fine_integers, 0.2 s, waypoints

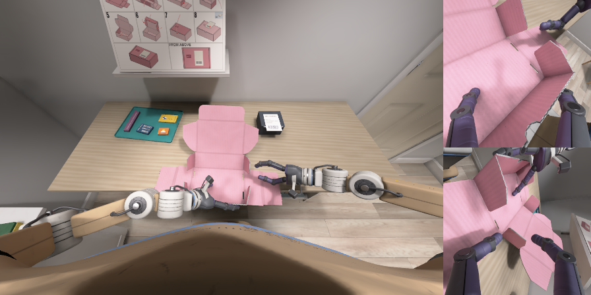R 331 -153 933, 30 86 -41, 31 32 89, 50, tips 0 -34 146, 0 33 147. L 255 -3 877, 31 -59 -74, -67 -69 28, 126, tips 0 74 146, 0 -74 147. Base. Head 0 56. Camera 84 -2 1473, 56 0 -83, 0 -100 0
33075,-15319,93296,6664,24884,16564,5014,0,-3405,14609,0,3269,14663,25521,-298,87729,24047,-8368,7095,12610,0,7433,14594,0,-7416,14658,0,0,0,25,9780

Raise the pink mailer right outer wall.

31598,-16671,93290,11628,23365,17230,5002,0,-3431,14603,0,3277,14657,25302,-52,86878,24038,-7929,6655,12610,0,7369,14618,0,-7460,14631,-3,-3,-1,33,9779
